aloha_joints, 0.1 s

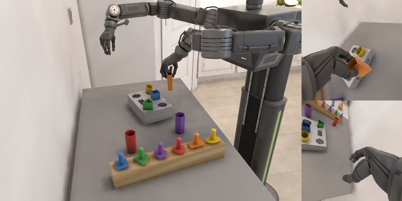R joints 113 71 -114 71 126 -66 -53, 541 -453 239, 0 0 -100, 70 72 0, 48, tips 13 9 105, 20 70 106, 5 70 105, -8 34 55, -18 33 50. L joints 95 -3 -99 113 53 -81 96, 358 -164 164, 0 0 -100, -89 45 0, 19, tips 13 -23 104, 20 -54 106, 5 -54 105, -9 -34 52, -18 -33 47. Torso joints 773. Base. Camera 900 760 610, -38 -79 -47, -89 45 -4
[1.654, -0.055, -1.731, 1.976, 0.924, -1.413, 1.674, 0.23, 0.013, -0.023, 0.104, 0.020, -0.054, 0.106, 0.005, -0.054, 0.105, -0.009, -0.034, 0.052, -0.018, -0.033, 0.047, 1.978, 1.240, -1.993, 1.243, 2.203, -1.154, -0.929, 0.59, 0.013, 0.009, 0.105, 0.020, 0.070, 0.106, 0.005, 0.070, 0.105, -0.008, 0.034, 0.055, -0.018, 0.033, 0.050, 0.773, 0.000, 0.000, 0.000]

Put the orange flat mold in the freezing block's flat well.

[1.714, -0.068, -1.721, 1.786, 1.021, -1.418, 1.683, 0.05, 0.014, -0.038, 0.100, 0.019, -0.044, 0.103, 0.005, -0.047, 0.102, -0.009, -0.034, 0.051, -0.017, -0.034, 0.045, 1.978, 1.240, -1.994, 1.242, 2.205, -1.154, -0.930, 0.60, 0.013, 0.008, 0.105, 0.020, 0.070, 0.106, 0.005, 0.069, 0.105, -0.008, 0.034, 0.055, -0.018, 0.033, 0.050, 0.773, 0.000, 0.000, 0.000]
